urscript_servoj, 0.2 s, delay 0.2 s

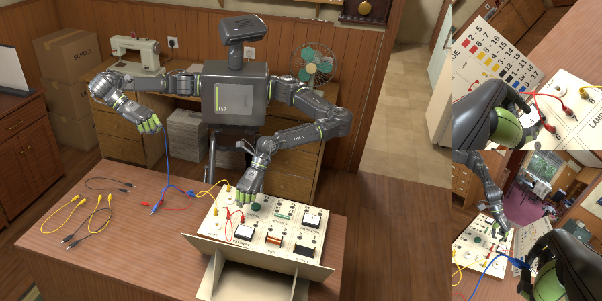R joints 111 63 -88 84 138 -75 -38, 478 -250 1156, -1 32 -95, 41 87 28, 0, tips 18 36 106, 18 57 108, 6 45 63, -10 43 56, -22 41 51. L joints 91 38 -97 106 59 -53 49, 523 66 914, 5 -3 -100, -86 51 -6, 12, tips 15 -28 125, 15 -66 126, 6 -44 74, -10 -40 66, -21 -39 60. Torso joints 378. Base. Camera 1494 65 1827, -81 -6 -58, -8 100 1
servoj([1.9452, 1.0965, -1.5299, 1.4591, 2.4084, -1.3123, -0.6574]) # right
rq_move(254) # right
set_thumb([0.018, 0.036, 0.106]) # right
set_index([0.018, 0.057, 0.108]) # right
set_middle([0.006, 0.045, 0.063]) # right
set_ring([-0.010, 0.043, 0.056]) # right
set_little([-0.022, 0.041, 0.051]) # right
servoj([1.5837, 0.6707, -1.6965, 1.8572, 1.0274, -0.9274, 0.8566]) # left
rq_move(223) # left
set_thumb([0.015, -0.028, 0.125]) # left
set_index([0.015, -0.066, 0.126]) # left
set_middle([0.006, -0.044, 0.074]) # left
set_ring([-0.010, -0.040, 0.066]) # left
set_little([-0.021, -0.039, 0.060]) # left
set_torso([0.378])
set_base([0.000, 0.000, 0.0000])

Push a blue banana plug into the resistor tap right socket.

servoj([2.0421, 1.1103, -1.4638, 1.4284, 2.3881, -1.3443, -0.4638]) # right
rq_move(255) # right
set_thumb([0.019, 0.046, 0.100]) # right
set_index([0.021, 0.047, 0.101]) # right
set_middle([0.007, 0.045, 0.063]) # right
set_little([-0.021, 0.041, 0.051]) # right
servoj([1.5834, 0.6701, -1.6967, 1.8557, 1.0278, -0.9269, 0.8557]) # left
set_middle([0.007, -0.044, 0.074]) # left
set_base([0.000, 0.000, -0.0001])
